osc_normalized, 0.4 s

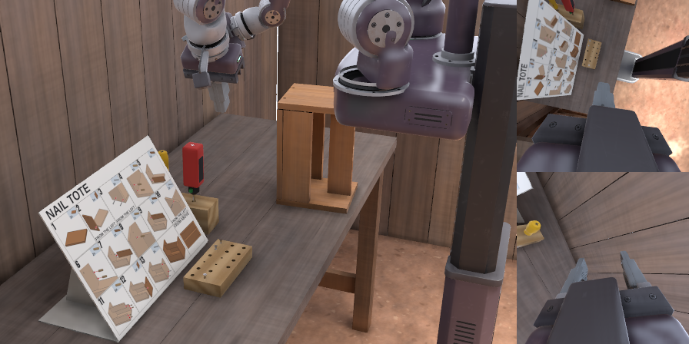R 607 -229 1184, 85 24 -47, 51 -13 85, 63. L 319 244 1237, 4 -42 -91, -100 -7 -1, 0. Base. Camera -185 1350 1663, 33 -84 -42, -93 -36 0

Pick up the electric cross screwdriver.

[0.128, 0.031, -0.281, 0.238, 0.295, -0.534, -0.45, 0.000, 0.002, 0.000, 0.000, 0.000, 0.000, 1.00, 0.000, 0.000, 0.000]
